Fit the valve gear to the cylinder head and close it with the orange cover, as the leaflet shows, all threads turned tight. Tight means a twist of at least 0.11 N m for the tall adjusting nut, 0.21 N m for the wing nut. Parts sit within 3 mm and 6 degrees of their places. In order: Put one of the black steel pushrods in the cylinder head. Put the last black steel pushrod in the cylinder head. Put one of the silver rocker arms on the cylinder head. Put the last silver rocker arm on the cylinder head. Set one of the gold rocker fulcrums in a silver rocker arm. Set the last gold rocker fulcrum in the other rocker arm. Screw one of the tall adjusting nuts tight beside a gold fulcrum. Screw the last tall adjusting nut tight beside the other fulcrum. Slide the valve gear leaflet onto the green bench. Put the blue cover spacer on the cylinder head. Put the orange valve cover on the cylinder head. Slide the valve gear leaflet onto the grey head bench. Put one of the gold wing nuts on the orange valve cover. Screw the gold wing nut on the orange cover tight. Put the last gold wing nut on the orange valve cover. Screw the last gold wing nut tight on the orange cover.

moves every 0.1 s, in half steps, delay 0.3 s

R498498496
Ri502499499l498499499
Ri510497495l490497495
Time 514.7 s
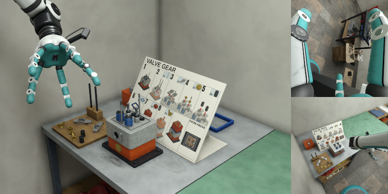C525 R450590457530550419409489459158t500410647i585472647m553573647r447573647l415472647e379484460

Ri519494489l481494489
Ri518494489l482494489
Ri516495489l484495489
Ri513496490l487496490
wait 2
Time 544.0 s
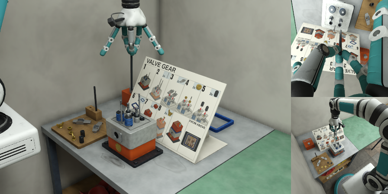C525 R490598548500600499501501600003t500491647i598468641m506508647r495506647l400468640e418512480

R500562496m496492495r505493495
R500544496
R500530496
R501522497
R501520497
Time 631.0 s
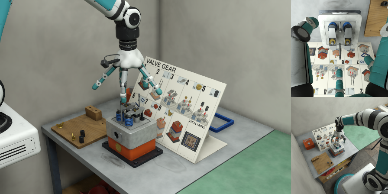C525 R488629537500600500522500598130t500425650i613463629m543558650r458558650l388464629e421513481

hold
R493498500510508489500t500505500m499499500r501499500
R486498499520516479500t500510500m497496500r503496500
R480496498523516477500t500512500m495493500r505493500
R480498502525514476500t500510500m494492500r506492500
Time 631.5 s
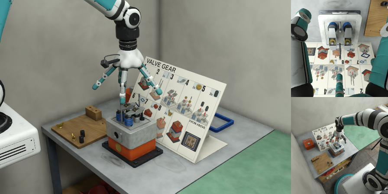C525 R488629537500600500522500598158t500410647i613463629m552572647r448572647l388464629e421513481

R480500505528512476500t500507500m494491500r506491500
R479500503529512478500t500506500m493491500r506491500
R474498504530514480500t500504500m493491500r506491500
R468498505527514484500t500505500m493491500r506491500
R458498511523518496500t500505500m494491500r506491500
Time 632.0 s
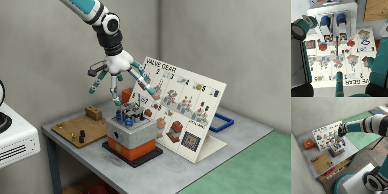C525 R484629539522595521532473591138t500425647i613463629m546563647r454563647l388464629e409508472

R452496517520522506500t500507500m493491500r507491500
R449496519519520512500t500507500m493491500r507491500
R447496520517520513500t500508500m493491500r507491500
R446498519516520516500t500508500m493490500r507491500
R447498520515520517500t500508500m493490500r507491500
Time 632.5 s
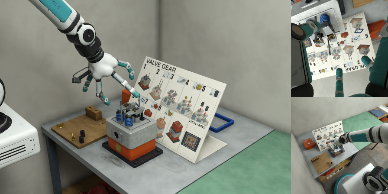C525 R474628542536586537543450575111t500433647i613463629m536550647r463550647l388463629e400506465

R447500520511520519500t500508500m493490500r507490500
R445502521510520520500t500509500m493490500r507490500
R447506520508520521500t500510500m493490500r507490500
R450512521504520523500t500511500m497495500r504494500
R455520518500518523500t500511500m497495500r504495500
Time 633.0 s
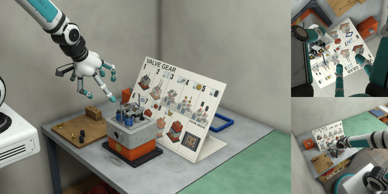C525 R459628548531585542563448557081t500444647i613463629m526536647r473537647l388463629e396505462

R461524517495518522500t500512500r503496500
R469526514485516521500t500511500
R477530512476512522500t500503499i499501501m497496499r503496499l501500501
R482536509471512522500t500501500i500501500m499499500r500499500l499500500
R485542507471512522500t500501500
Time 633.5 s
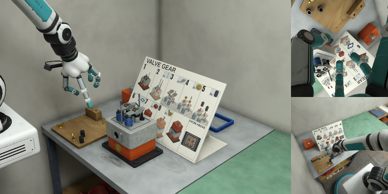C525 R446633554521590539582462542055t500460647i613463629m520527647r480527647l388463629e398506465

R488548507475510517500t500504500i501500499r499501500
R491552505478510513500
R492554502483508510500t500502500
R494556501488506507500
R497556499491506505500
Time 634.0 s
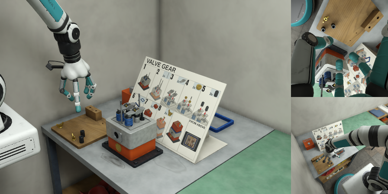C525 R440644557506599513592489538048t500467647i613464629m518525647r481525647l388464630e406510483

R498556497495506503500
R499554498498504501500
R499550498
R501530497500500500500
R500508496
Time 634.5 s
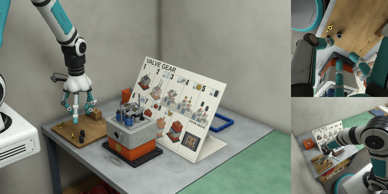C525 R439660557500600501595500532047t500469647i613464629m518525647r481525647l388464630e412518499

hold
hold
R499520498t500502500m498498500r502498500
R499542498t500505500m497495500r503496500
R499550498t500505500r503496500
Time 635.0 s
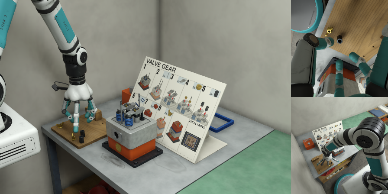C525 R439668557500600500595500532047t500469647i613464629m518525647r481525647l388464630e415521504

R501544497t500505500m496495500r503496500
R501534497t500505500m496495500r503496500
R501524497t500505500m496495500r503496500
R499514498t500505500m496495500r503496500
R499508498t500505500m496495500r504495500
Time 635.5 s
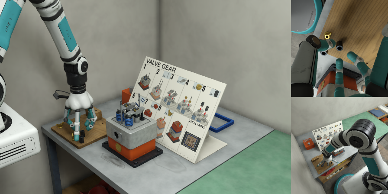C525 R438676557500600500595500532038t500473647i613464629m516521647r484522647l388464630e418527511

Rt500505500m496495500r504495500
Rt500505500m496495500r504495500
Rt500505500m496494499r504495499
Rt500505500m496494499r504495499
Rt500500499m499498499r504495500
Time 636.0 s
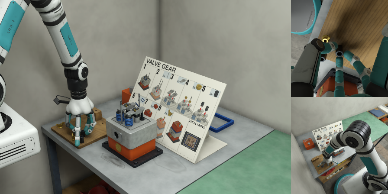C525 R439682557500600500595500532021t500481647i613464629m510514647r489516647l388464630e419529513

Rt500504497i499500501m497496497r502497498l499500499
Rt500507495i496501503m495493495r503495496l502500501
Rt500510495i494501505r503495495l505501504
R501494497t500508497i494502505m496495497r503496497l507502506
R501472497t500507497i494502505l505502504
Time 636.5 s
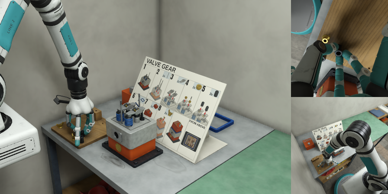C525 R439682557500600500595500532014t500483648i613464629m508511648r491512648l388464630e419529513

R501444497i494502505m497494497l503501502
R500408496503500498500i494502504l502501502
R501380495507502496500i494502504r504496497l503501502
R507372491516502492500t500507496i494502504m496493496l505501503
R514376489525500487500t500509495i493502504m496492495r505494496l504501502
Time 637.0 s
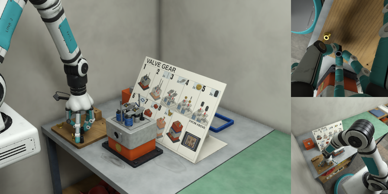C525 R439676557500600500595500532013t500485647i605466635m507511647r491512647l398467638e417526509

R523392484537500480500i493502504m495492495l504501502
R530410480547500474500i493502504l504502502
R546422475544500471500l505502503
R574434465528502474500i495501503l505502503
R601454458513504478500i497501502l505501502
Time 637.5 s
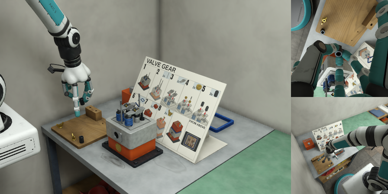C525 R442644556511597521594483529012t500485647i596469641m507511647r491512647l403468641e404509480

R617476453497504483500
R623492452488506488500
R623504449486506492500l501501501
R612506454481504500500
R583504467470502520500
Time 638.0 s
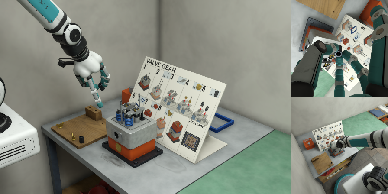C525 R464628547532586541588457522012t500485647i590471645m507511647r491512647l410470645e398505463

R558500479460502538500
R544514488459502544500
R534538491464500541500
R521540492475500529500
R506520494489500513500
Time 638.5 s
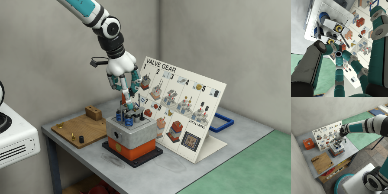C525 R488629537525594523591469527012t500485647i589471645m507511647r491512647l411471645e412508473

R498502497
hold
R499498498
R500502500
R498504501
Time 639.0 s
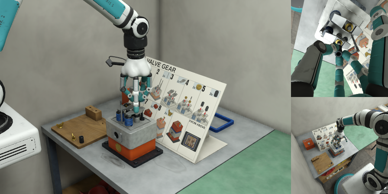C525 R494636535500600500595500530012t500485647i589471645m507511647r491512647l411471645e427516483

R497506499
R496508498
R499508498
R501508497
R501508497
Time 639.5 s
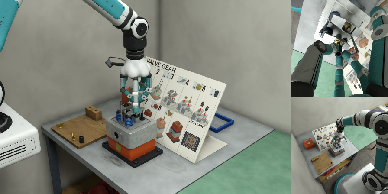C525 R493637535500600500595500530012t500485647i589471645m507511647r491512647l411471645e427516484

R498508497m496491495
R498506497
R499504498
R499502498500514500500
R499500498500536500500m494494496r506493495
